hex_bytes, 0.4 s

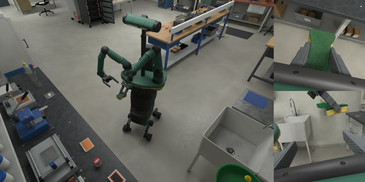R -283 1134 1345, 71 9 -70, -69 -13 -71, 110. L -172 1091 1116, -47 75 -47, -71 0 70, 44. Base. Camera 1328, -1 68 73, 100 1 0

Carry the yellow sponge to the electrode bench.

7FE8017FC8008008000008018048018008008009DCA38305749
